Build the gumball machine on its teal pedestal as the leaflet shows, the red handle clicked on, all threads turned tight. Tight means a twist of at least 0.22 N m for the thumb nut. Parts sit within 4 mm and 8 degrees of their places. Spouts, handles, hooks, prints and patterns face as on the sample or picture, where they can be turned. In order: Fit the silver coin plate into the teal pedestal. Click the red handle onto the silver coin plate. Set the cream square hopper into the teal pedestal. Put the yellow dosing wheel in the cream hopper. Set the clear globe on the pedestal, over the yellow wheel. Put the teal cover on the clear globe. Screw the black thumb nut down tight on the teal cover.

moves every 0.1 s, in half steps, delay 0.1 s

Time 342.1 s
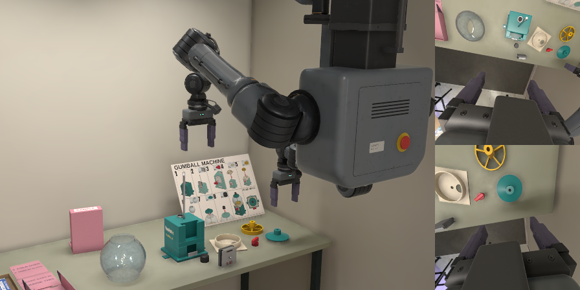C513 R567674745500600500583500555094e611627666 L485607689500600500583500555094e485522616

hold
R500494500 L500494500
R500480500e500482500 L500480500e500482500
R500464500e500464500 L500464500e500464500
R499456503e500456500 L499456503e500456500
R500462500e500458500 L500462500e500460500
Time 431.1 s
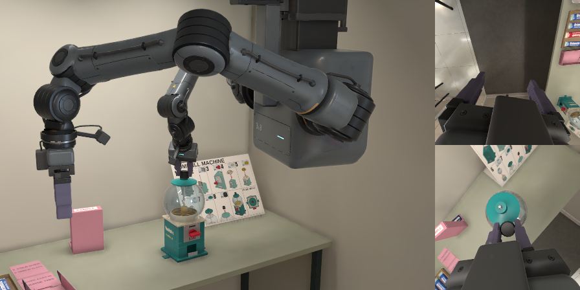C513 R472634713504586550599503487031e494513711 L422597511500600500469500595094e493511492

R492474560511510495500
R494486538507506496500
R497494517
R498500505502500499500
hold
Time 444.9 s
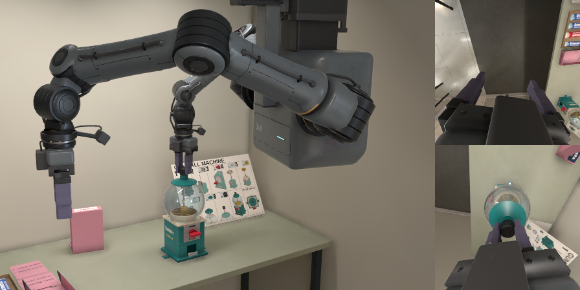C513 R471638723500600500424500565031e527520720 L422597511500600500469500595094e493512492

R501500502500610500500
R501500502500610500500e514520506
R501500502500610500500
R501500502500608500500
R501500502500608500500
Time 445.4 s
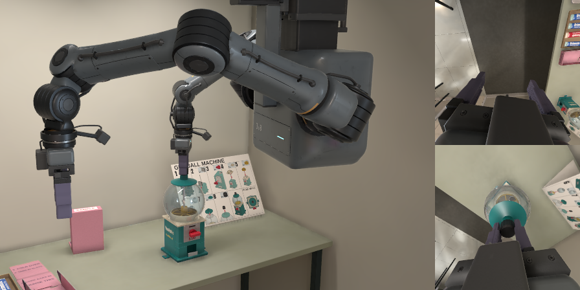C513 R471638723500600500517500598031e530524721 L422596511500600500469500595094e493511492

R501500502500610500500e513520505
R501500502500602500500
R500500500500564500500
hold
hold
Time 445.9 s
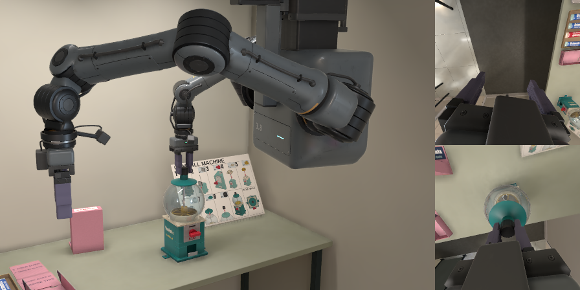C513 R471638723500600500588500548031e533528722 L422596511500600500469500595094e493511492

hold
R500500500500498500510
R500500500500498500509
hold
R500500500500492500500
R500500500500452500500
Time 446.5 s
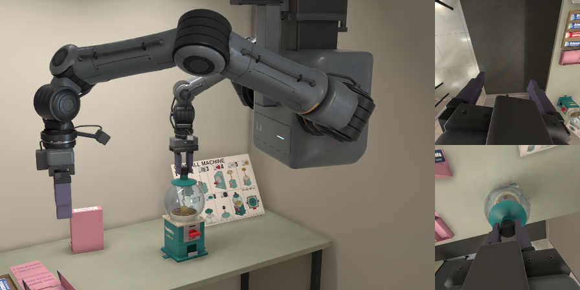C513 R471638723500600500588500548039e533528722 L422597511500600500469500595094e493511492

R500500500500412500500
R502500499500394500500
R500500500500390500500e496486497
R500500500500390500500
R500500500500392500500
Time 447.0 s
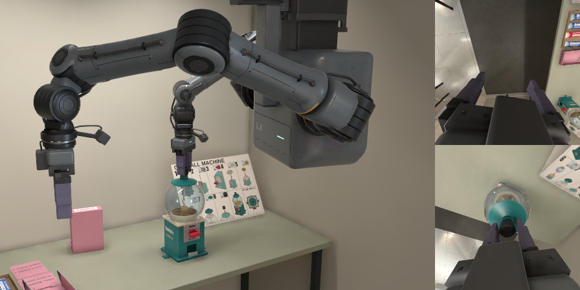C513 R471638723500600500530500595040e531525721 L422597511500600500469500595094e493511492

R500500500500392500500
R500498500500390500500
R500500500500390500500e491486495
R500500500500392500500
R500500500500392500500
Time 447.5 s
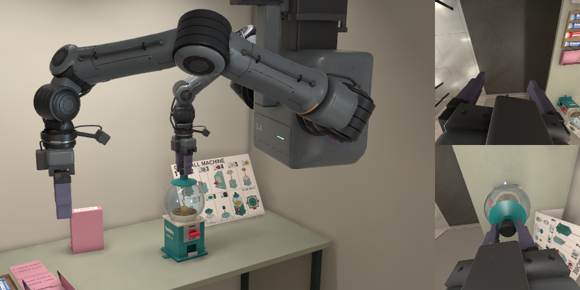C513 R471638723500600500433500574040e527520720 L422597511500600500469500595094e493511492

R501500502500390500500
R498500501500390500500
R500500500500392500500
R500500500498392501500e491486495
R500500500498390501500
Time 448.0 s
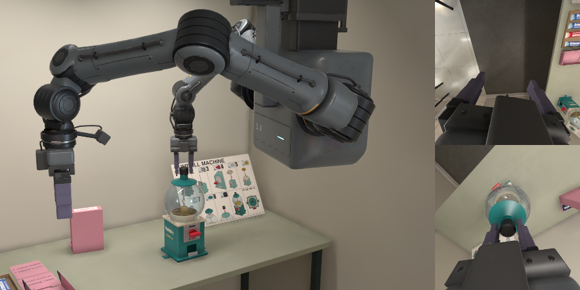C513 R471638723500600500402500479040e523515718 L422597511500600500469500595094e493511492

R500500500500390500500
R502500499500392500500
R499500498501392502500
R500500500501390502500e487486491
R500500500500390500500
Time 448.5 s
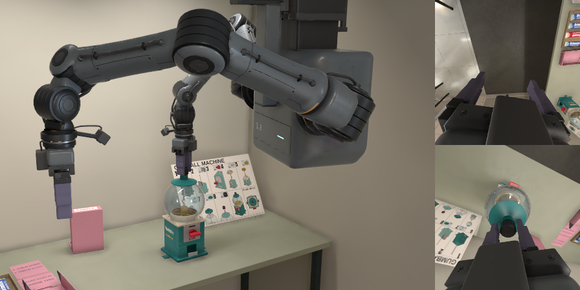C513 R471638723500600500468500405040e519510716 L422597511500600500469500595094e493511492

R500500500500392500500
R500500500500392500500
R500500500500390500500
R500500500500390500500e481488489
R500498500500392500500
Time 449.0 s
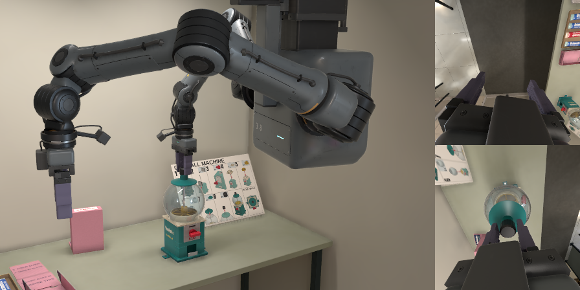C513 R471638723500600500566500425040e513506713 L422597511500600500469500595094e493511492

R500498500500392500500
R500500500500398500500
R500502500499436498500
hold
R500500500500498500500
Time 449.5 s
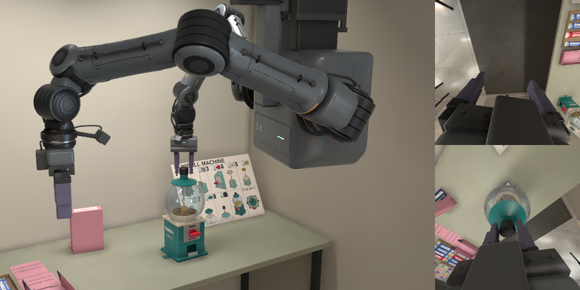C513 R471638723500600500600500505040e508503710 L422597511500600500469500595094e493511492

hold
R500500500500500500484
R500500500500502500500
hold
hold
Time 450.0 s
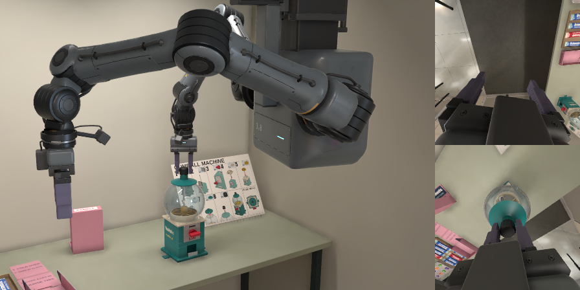C513 R471638723500600500600500505032e508503710 L422597511500600500469500595094e493511492

hold
hold
R501500502500508500500
R501500502500548500490
R501500502500588500500
R500500500500606500500e529516517
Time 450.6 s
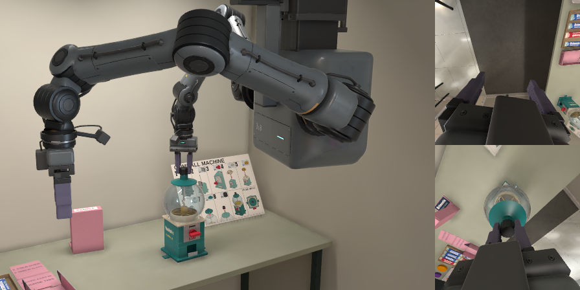C513 R471638723500600500598500480031e509503710 L422596511500600500469500595094e493511492

R500500500500608500500
R500500500500608500500
R501500502500610500500
R501500502500610500500
R501500502500610500500
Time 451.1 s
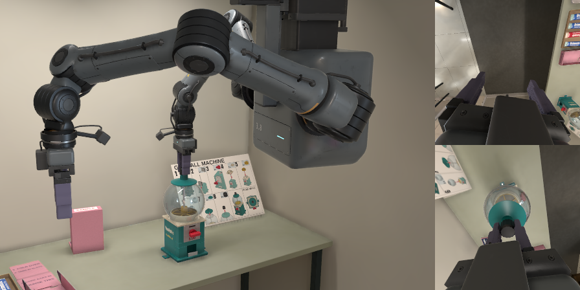C513 R471638723500600500533500406031e515508714 L422596511500600500469500595094e493511492

R501500502500610500500e521520512
R501500502500608500500
R501500502500608500500
R501500502500610500500
R501500502500610500500
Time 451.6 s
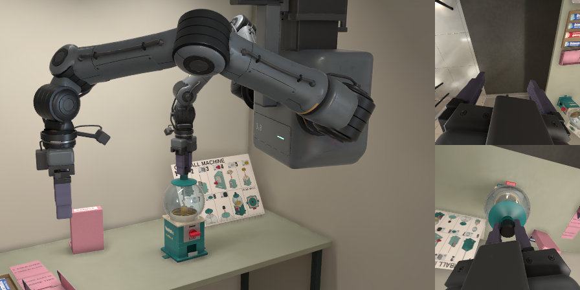C513 R471638723500600500435500424031e520512717 L422596511500600500469500595094e493511492

R501500502500610500500
R501500502500610500500e518522509
R501500502500608500500
R501500502500608500500
R501500502500610500500
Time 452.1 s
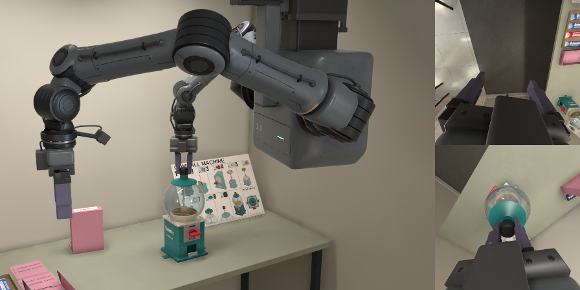C513 R471638723500600500402500517031e525517719 L422597511500600500469500595094e493511492

R501500502500610500500
R501500502500610500500e517520507
R501500502500608500500
R501500502500608500500
R501500502500610500500
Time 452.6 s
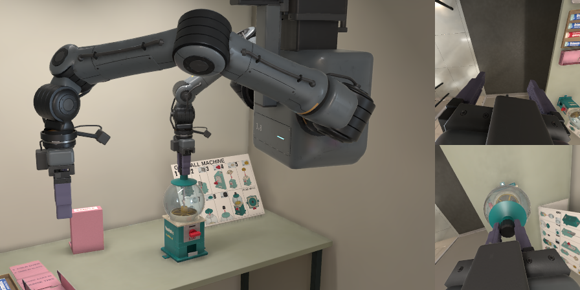C513 R471638723500600500465500594031e529522721 L422596511500600500469500595094e493511492

R501500502500610500500
R501500502500610500500e512522505
R501500502500610500500
R501500502500610500500
R501500502500602500500
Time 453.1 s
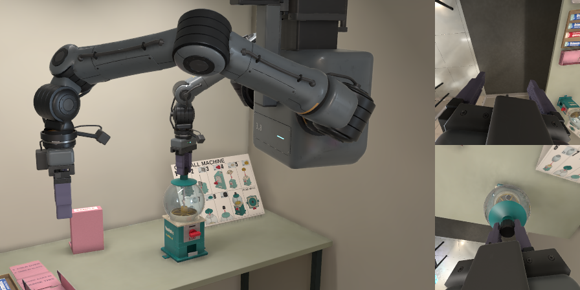C513 R471639723500600500564500577031e531526722 L422596511500600500469500595094e493511492

R501500502500562500500
R501500502500522500500
hold
hold
R501500502500496500510
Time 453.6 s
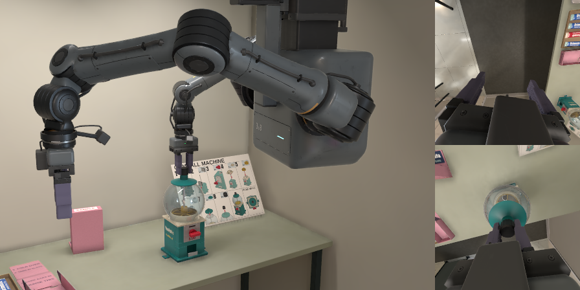C513 R471639723500600500589500546031e532528722 L422596511500600500469500595094e493511492

R501500502500496500509
hold
R501500502500490500500
R501500502500454500500
R499500498500414500500e495492498
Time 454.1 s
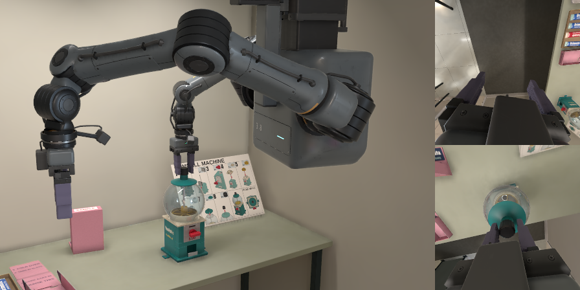C513 R471639723500600500584500554040e532528722 L422597512500600500469500595094e493511492

R499500498500398500500
R499500498498396501500
R500498500498396501500
R498498501500396500500
R500500500500394500500e489488496
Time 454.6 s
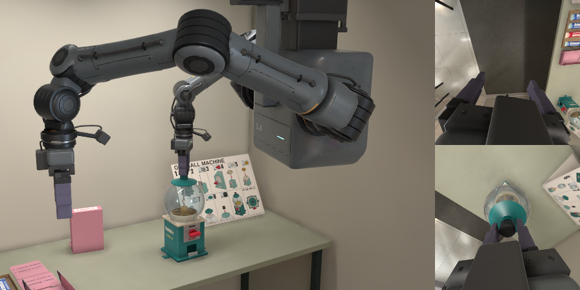C513 R471638723500600500504500600040e530524721 L422597511500600500469500595094e493511492

R499500498500394500500
R500500500500396500500
R500500500500396500500
R500500500501396502500
R500500500500396500500e491486495
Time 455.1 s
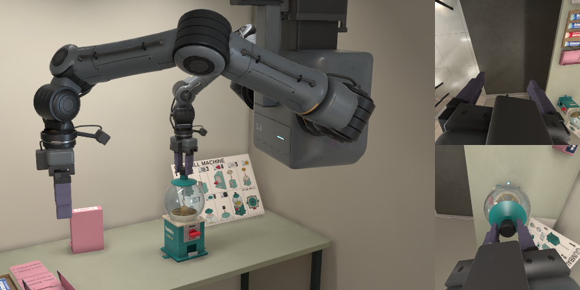C513 R471638723500600500418500557040e527519720 L422597511500600500469500595094e493511492

R500500500500396500500
R500500500500396500500
R500500500500396500500
R500500500500396500500
R500500500500396500500e488488495
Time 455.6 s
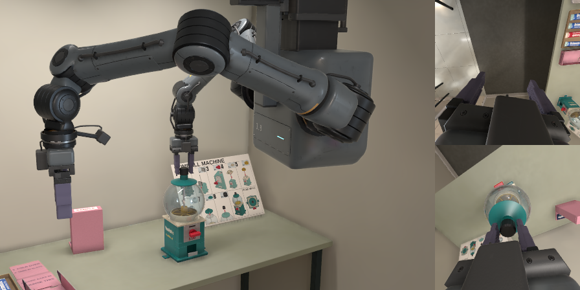C513 R471638723500600500407500462040e523515718 L422597511500600500469500595094e493511492

R500500500500396500500
R500500500498394501500
R500500500498394501500
R500500500500396500500
R500500500500396500500
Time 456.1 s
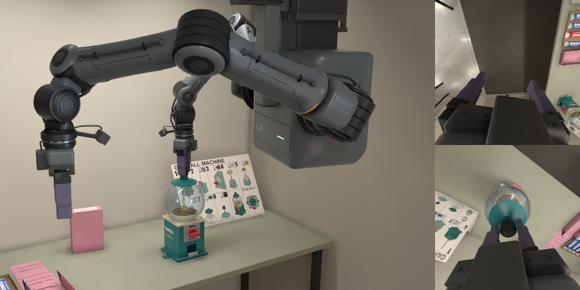C513 R471639723500600500482500402040e519511716 L422597511500600500469500595094e493511492

R500500500500396500500e485488492
R500500500501396502500
R500500500501396502500
R500500500500396500500
R500500500499396498500
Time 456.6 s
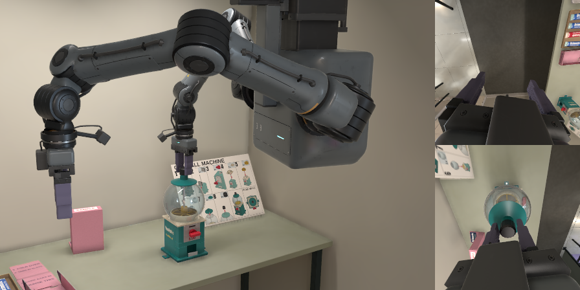C513 R471639723500600500573500431040e514507713 L422597511500600500469500595094e493511492

R500498500500396500500
R500500500500396500500e484490490
R500500500500402500500
R500500500500438500500
hold
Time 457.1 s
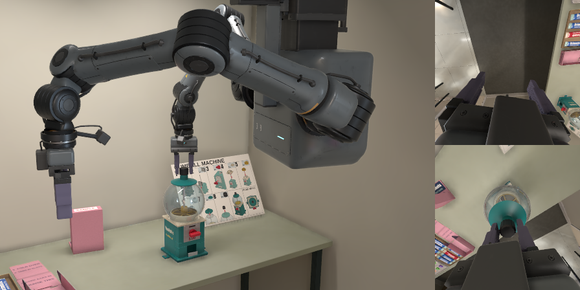C513 R471638723500600500598500517040e508503710 L422597511500600500469500595094e493511492

hold
hold
R500500500500502500484
hold
hold
hold
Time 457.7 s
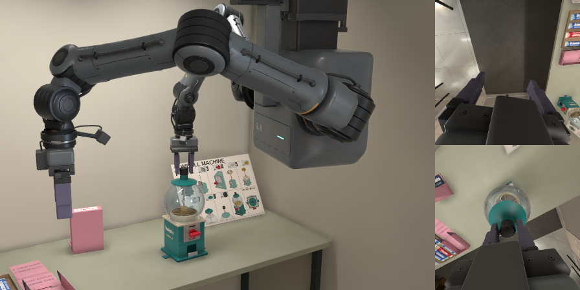C513 R471638723500600500598500520040e507503710 L422597511500600500469500595094e493511492

hold
R500500500500508500500
R500500500500546500500
R500500500500586500500
R500500500500604500490
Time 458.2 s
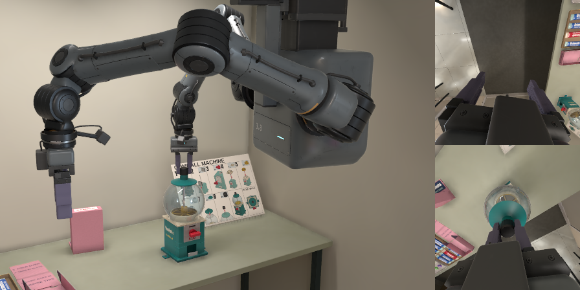C513 R471638723500600500600500505031e508503710 L422597511500600500469500595094e493511492

R500500500500606500500
R500500500500606500500
R500500500500608500500e525518514
R500500500500608500500
R500500500500606500500
